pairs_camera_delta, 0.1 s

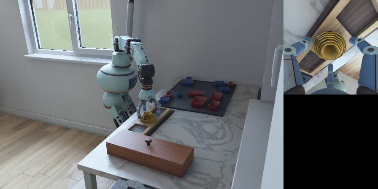R 32 107 1464, 2 93 36, -96 -8 27, 107, tips 0 -63 147, 53 30 147, -54 30 147. Base. Camera 700, -4 -93 -36

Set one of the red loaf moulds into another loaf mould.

position x=-1 y=-17 z=-6 rotation rx=+0.1 ry=+0.0 rz=+0.0 grip=+1 thumb thumb_x=+0 thumb_y=+0 thumb_z=+0 index index_x=+1 index_y=+1 index_z=+0 middle middle_x=+0 middle_y=+1 middle_z=+0 | base forward=+0 left=+0 turn_left=+0.0
